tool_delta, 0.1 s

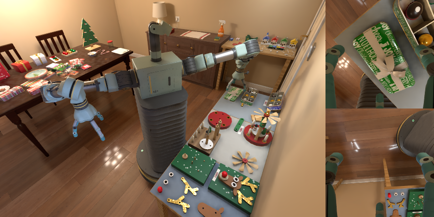R -370 565 534, 0 100 0, 95 0 32, 142, tips 0 -82 147, 71 41 147, -71 41 147. L 577 789 1179, 0 100 0, 76 0 -65, 142, tips 0 79 147, 68 -40 147, -68 -39 147. Base. Camera 849, -4 64 76, 100 6 0

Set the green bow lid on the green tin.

R500500500 L473490527500500500499t500500500i500500500m499499500 B500500500
